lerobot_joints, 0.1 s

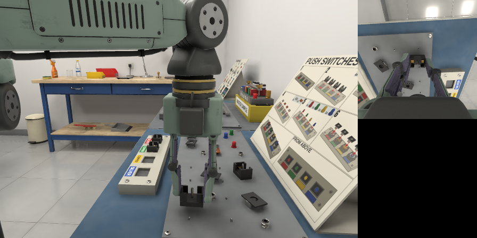R joints 86 108 -82 107 -70 92 -48, 629 -225 49, 0 0 -100, -95 32 0, 37. Torso joints 591. Base. Camera 541 -551 246, 19 95 -25, 98 -20 0
{"j1.pos": 85.7, "j2.pos": 108.5, "j3.pos": -81.9, "j4.pos": 107.3, "j5.pos": -69.9, "j6.pos": 92.1, "j7.pos": -48.3, "grip.pos": 31, "t1.pos": 591.1, "forward.pos": 0.0, "left.pos": 0.0, "turn_left.pos": 0.0}

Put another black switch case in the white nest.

{"j1.pos": 85.3, "j2.pos": 108.3, "j3.pos": -78.9, "j4.pos": 110.2, "j5.pos": -68.9, "j6.pos": 93.8, "j7.pos": -56.6, "grip.pos": 20, "t1.pos": 591.1, "forward.pos": -0.1, "left.pos": -0.2, "turn_left.pos": 0.0}
